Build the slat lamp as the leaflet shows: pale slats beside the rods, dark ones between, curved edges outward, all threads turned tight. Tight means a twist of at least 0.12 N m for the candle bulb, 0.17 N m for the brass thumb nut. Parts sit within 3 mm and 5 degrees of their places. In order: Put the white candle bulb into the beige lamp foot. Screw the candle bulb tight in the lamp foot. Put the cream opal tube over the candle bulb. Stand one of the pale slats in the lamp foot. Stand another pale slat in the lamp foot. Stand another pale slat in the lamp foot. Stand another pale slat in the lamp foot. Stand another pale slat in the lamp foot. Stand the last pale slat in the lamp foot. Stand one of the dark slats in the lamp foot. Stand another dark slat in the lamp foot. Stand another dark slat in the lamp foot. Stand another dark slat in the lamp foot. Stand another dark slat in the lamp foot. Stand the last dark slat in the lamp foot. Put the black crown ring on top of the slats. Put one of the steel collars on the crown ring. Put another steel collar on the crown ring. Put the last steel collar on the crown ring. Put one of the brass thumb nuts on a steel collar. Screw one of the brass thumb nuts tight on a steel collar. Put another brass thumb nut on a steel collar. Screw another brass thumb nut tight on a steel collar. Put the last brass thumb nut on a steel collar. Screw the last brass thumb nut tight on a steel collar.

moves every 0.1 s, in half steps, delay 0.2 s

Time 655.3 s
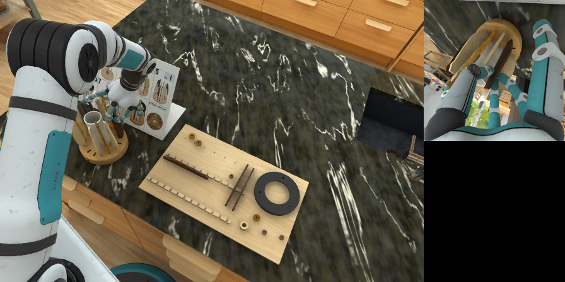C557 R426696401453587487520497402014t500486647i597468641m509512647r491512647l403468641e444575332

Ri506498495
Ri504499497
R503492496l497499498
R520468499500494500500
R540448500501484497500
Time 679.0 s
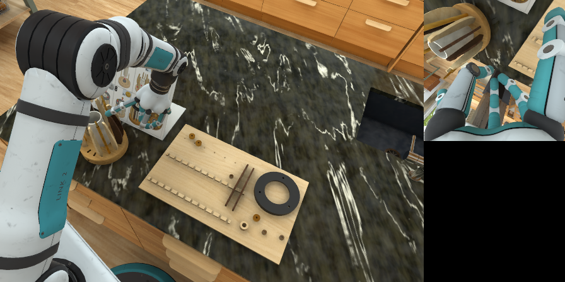C557 R458690388466591478560503420014t500485647i609465632m509512646r492512647l390464632e455570325

R570524487510412493500
R568524488511412495500
R567524486512410496500
R566524485513410498500
R566522485513412500500
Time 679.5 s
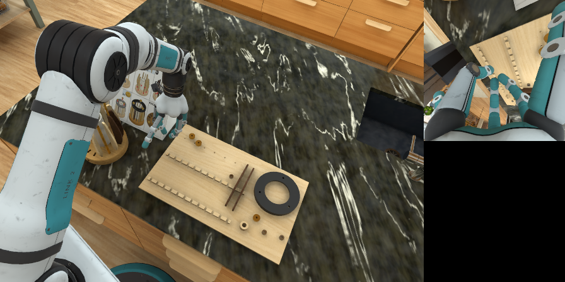C557 R476696385492595470598502482014t500485647i613464629m509512646r492512647l388463629e457573327

R566522485513414503500
R566522485512414505500
R566520485510412506500
R564520486510416506500
R562520485508420507500
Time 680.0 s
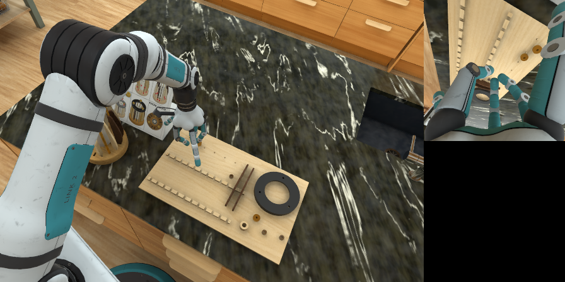C557 R495703382510598483580502560014t500485647i613464629m509512646r492512647l387463629e461571324

R562520485504422509500
R560520486503424510500
R563520486503426510500
R565520487502428508500
R565520487500428509500
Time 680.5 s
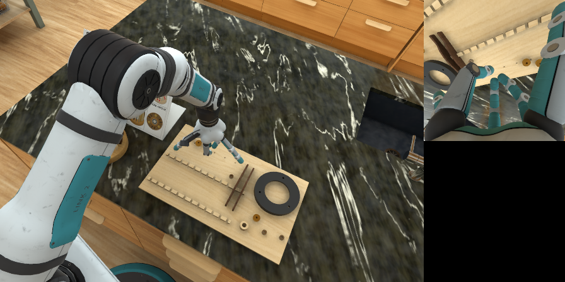C557 R513709379509600498511501599014t500485647i613464629m509512646r492512647l387463629e473573320

R569522486498426510500
R575524485498424510500
R584528485496422509500
R595532484496418509500
R590532484495428507500
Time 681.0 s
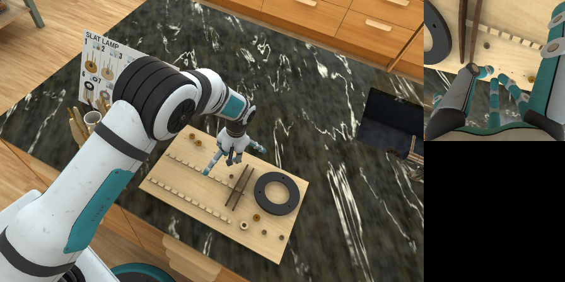C557 R532716376499600500445500584014t500485647i613464629m509512646r492512647l387463629e486586318

R580526485496444504500
R550514488496466502500
R519504493
hold
hold
